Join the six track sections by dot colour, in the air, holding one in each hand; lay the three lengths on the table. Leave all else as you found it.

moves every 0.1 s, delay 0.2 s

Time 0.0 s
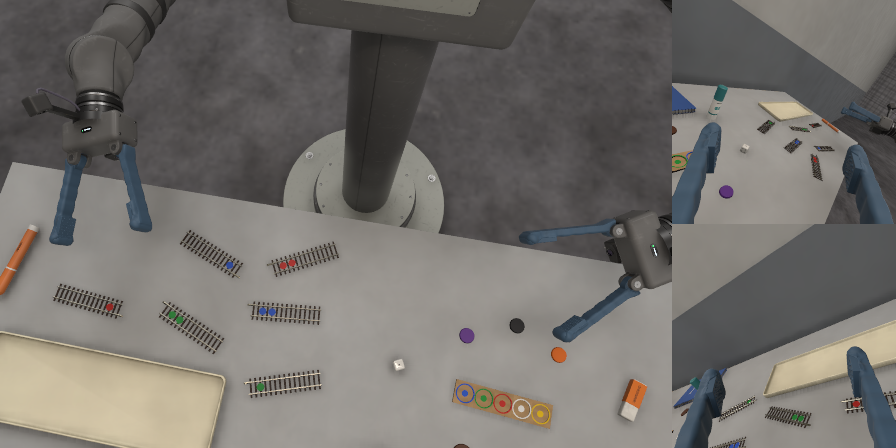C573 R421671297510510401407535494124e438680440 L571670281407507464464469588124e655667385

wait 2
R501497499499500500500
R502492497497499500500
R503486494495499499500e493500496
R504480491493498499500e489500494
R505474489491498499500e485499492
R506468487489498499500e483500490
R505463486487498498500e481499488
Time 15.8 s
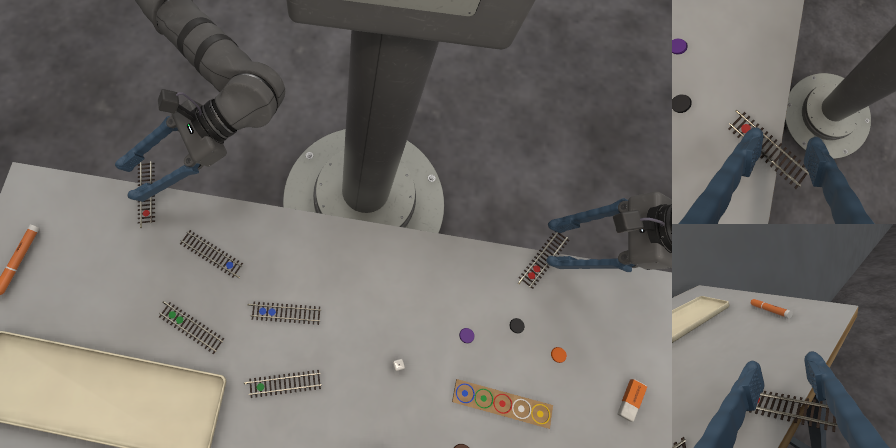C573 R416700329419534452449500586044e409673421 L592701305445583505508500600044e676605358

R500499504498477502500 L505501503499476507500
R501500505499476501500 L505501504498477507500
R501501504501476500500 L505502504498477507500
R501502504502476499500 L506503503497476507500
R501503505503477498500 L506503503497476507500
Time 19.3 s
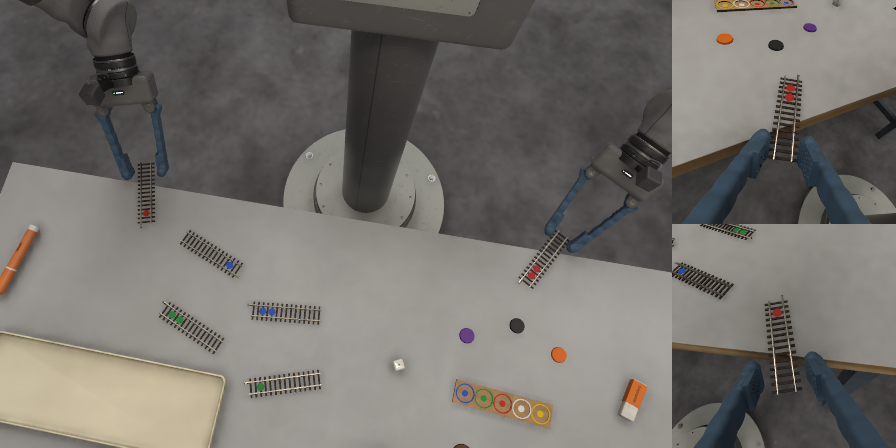C573 R418712337508572431401500488037e376590379 L598711309450564442424500565029e677607378

hold
hold
R500491500 L500492500
R501483498499499499500 L498484499500500501500e500488504
R504478486495494499500 L487479492497503504500e500492496
R509478473490489498500 L473479484493507507500e500502482
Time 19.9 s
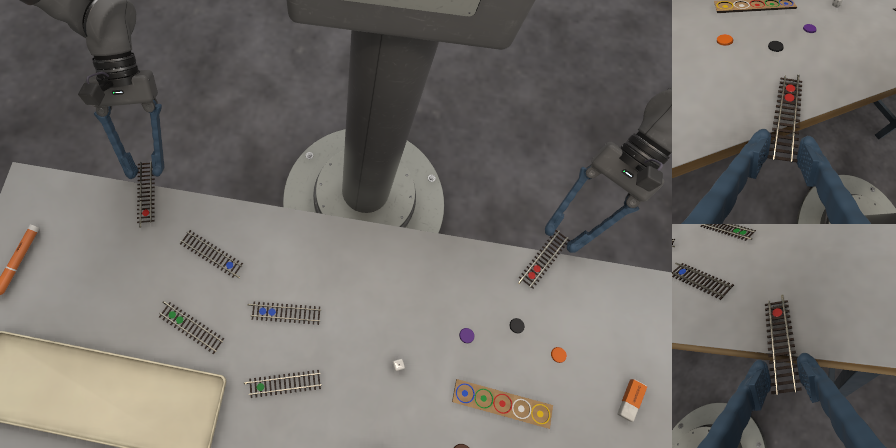C573 R418709337508572431401500488028e377587378 L598709309450564442424500565029e677606379

R513481465488484498500 L458480479491512508500e500512471
R517482465488481497500 L450482480492515509500e499516463
R519485470490479497500 L446484484493516508500e498517460
R521486474492477497500 L444486488495517507500
R522488477494477497500e506492480 L444487492496517506500
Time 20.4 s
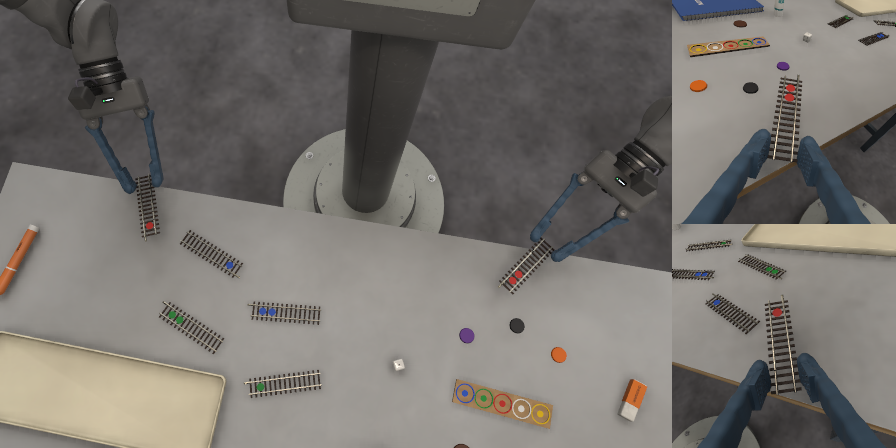C573 R424701324528560425406500465028e379583375 L581701301434552446436500577029e677609369

R523488479496476498500 L443488494497518505500
R524489481497476498500 L443489495498518504500
R525490483498476498500 L443490497499519502500
R525491484499476499500 L443490498499519501500
R525492485500476500500 L443490499500519501500
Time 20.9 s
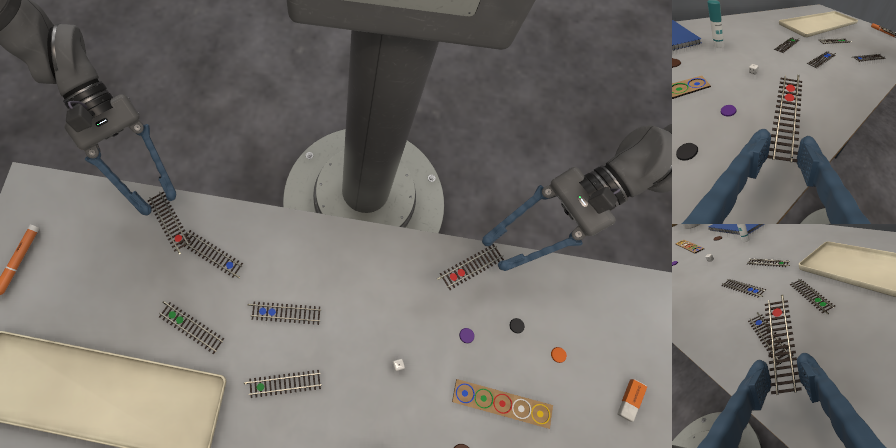C573 R433697317551555434421500439028e382579366 L561697299421546461455500590029e674617351

R526493486500476500500 L443491500500519500500
R526493488501476501500 L443492501500519499500e464493428
R527494489502476502500e519490466 L444494502500519496500e456482422
R527495490502477503500e520489470 L447495502500518495500e449475424
R527496490503477505500e520489473 L449496503501518493500e443470428
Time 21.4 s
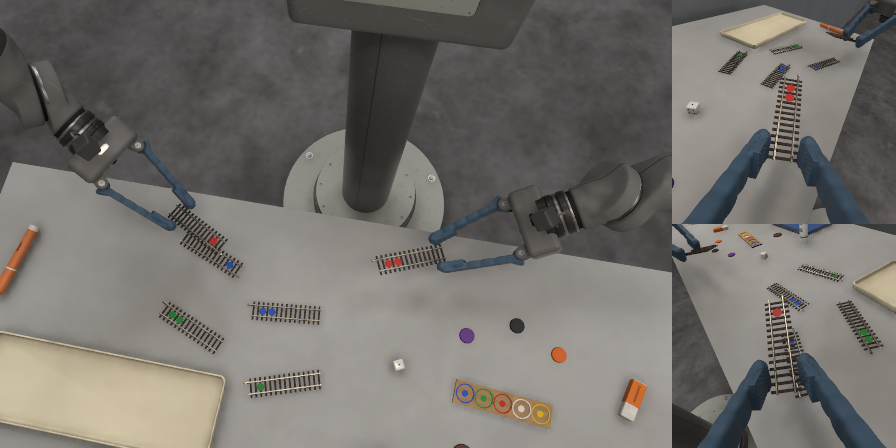C573 R444694311570556455446500416028e389575351 L537693298413546483481500598029e663619325

R527497491503478507500e524487471 L452497504500518492500e437465434
R528498492503478509500e528484470 L455498504500517489500e431459439
R528499494503480511500e530483470 L460499505499515488500
R524500496503483511500e527484476 L467500504499512488500
R520501497503487510500e522486482 L475501503499509489500
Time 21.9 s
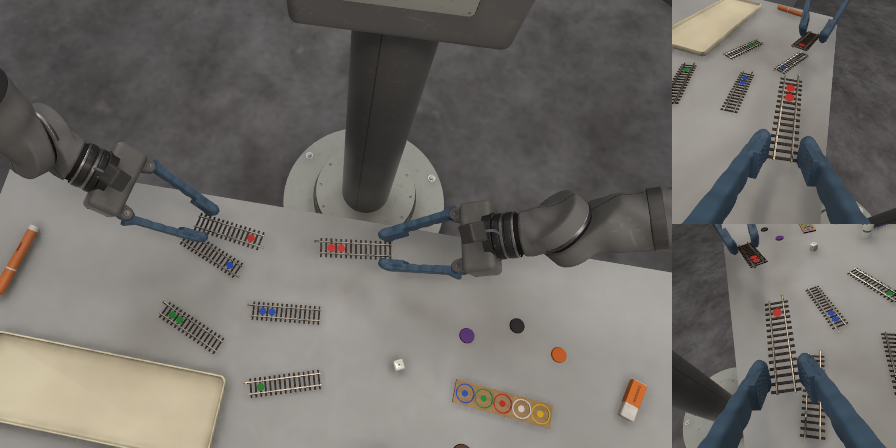C573 R455693308574565480474500403028e399570340 L518692299417556504505500600029e639606299

R512501498502492507500 L486501502499506492500
hold
L498500500
hold
hold
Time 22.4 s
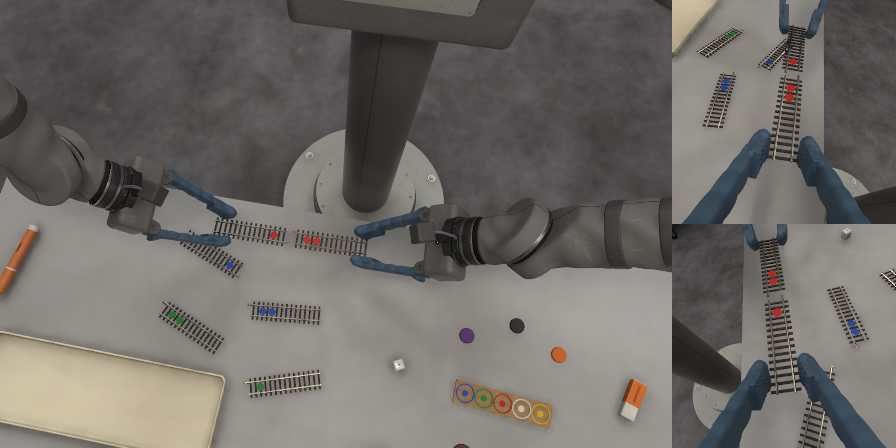C573 R460693307569572491486500401028e405566335 L511693300424565511514500599029e623595291

hold
R501500500
R502500500e495502505
R503500500e493503506
R503500500e492503507
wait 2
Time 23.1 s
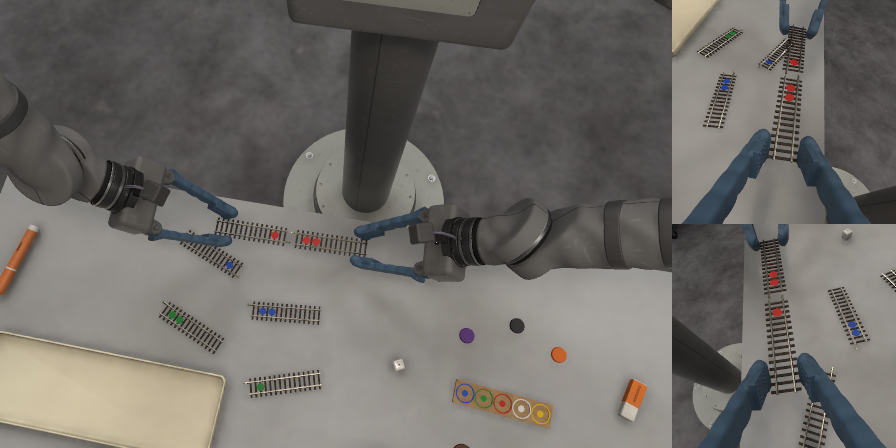C573 R461693307569572491486500401028e404567336 L511693300424565511514500599029e623595291

hold
hold
R501500499
Re496501504
hold
R501500500e493503507
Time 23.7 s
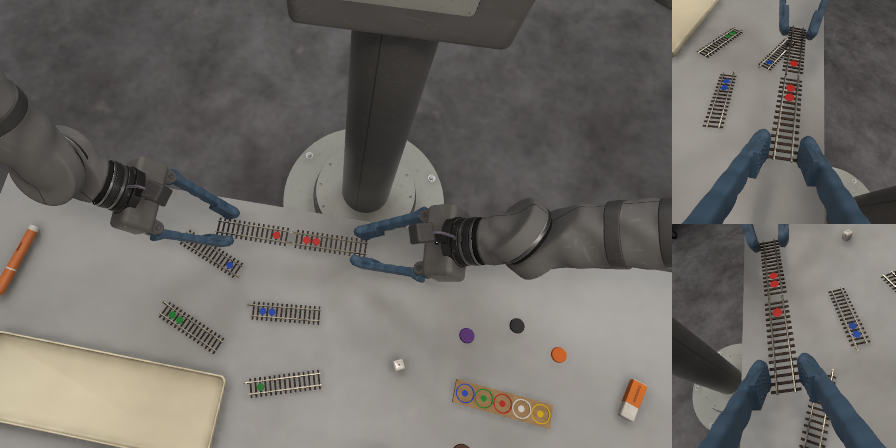C573 R461693307569572491486500401028e403567337 L511693300424565511514500599029e623595291

R502500500e493503506
Re493503506
R502500499
Re495503505
R502500500
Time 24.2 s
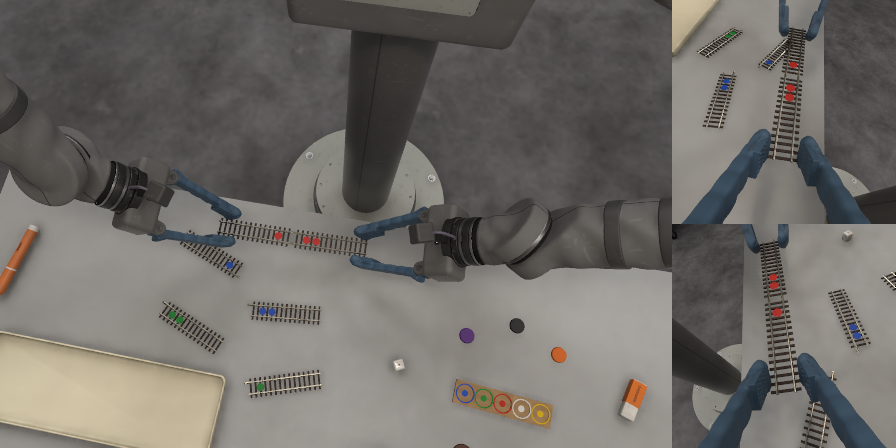C573 R462693307569572491486500401028e400568339 L511693300424565511514500599029e623595291

R502500500
hold
hold
hold
R502500500
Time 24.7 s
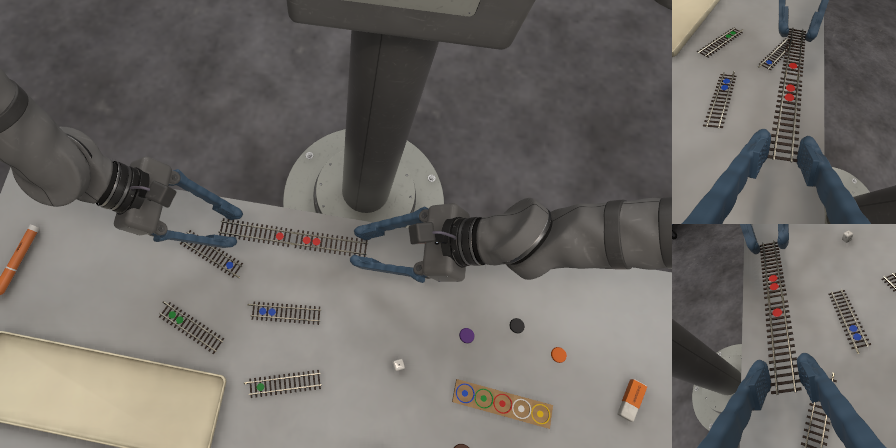C573 R462693307569572491486500401028e399569340 L511693300424565511514500599029e623595291

R504500499
R507500499
R510500498
R509500499
hold
R501499501 L497500501500500501500
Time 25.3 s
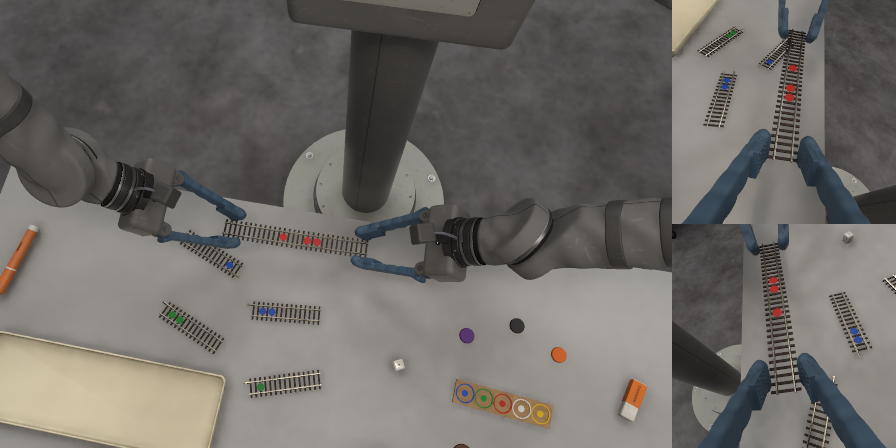C573 R464693307569572491486500401028e400569339 L512693300425565511514500599029e623595291

R497499501
R496499501
hold
hold
hold
